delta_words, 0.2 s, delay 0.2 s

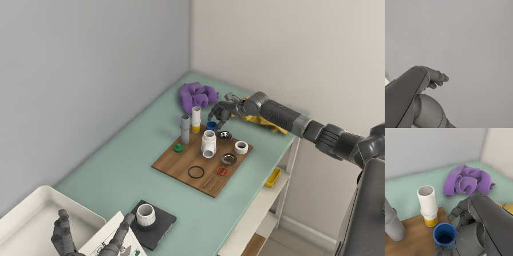R 98 1072 1237, -54 83 -15, -26 1 97, 33, tips 15 14 124, 15 80 125, 6 43 75, -10 40 66, -21 39 60. L -160 621 454, 2 -17 99, 100 1 -2, 96, tips 15 12 123, 21 -106 124, 4 -106 125, -13 -107 122, -28 -104 102. Base. Camera 1142, 1 66 75, 100 -2 0

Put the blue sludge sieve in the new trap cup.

R left 2 down 3 tipaway 0 open 1t500500500i500500500m500500500l500500500 L right 0 tipaway 0
